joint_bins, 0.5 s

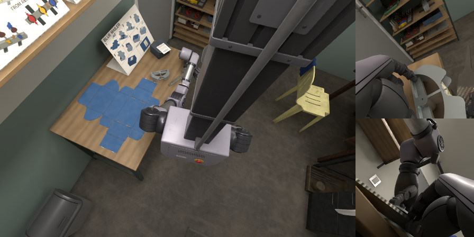R joints 39 -7 36 131 -67 -131, 662 68 838, 61 79 -7, -1 9 100, 0, tips 15 39 123, 21 53 125, 5 54 125, -11 55 122, -29 50 109. L joints 48 -17 66 -21 -77 14, 710 136 856, 2 -1 -100, -99 -12 -2, 54, tips 14 -1 125, 25 -98 126, 5 -43 74, -11 -40 66, -27 -37 60. Torso joints 317. Base. Camera -300 98 1940, 43 -1 -90, 20 -97 10

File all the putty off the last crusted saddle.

120 126 142 123 132 133 0 128 127 129 128 128 128 128 128 128 128 128 128 128 128 128 129 128 126 128 129 129 211 130 128 128 128 128 128 128 128 128 128 128 128 128 128 128 128 128 128 128
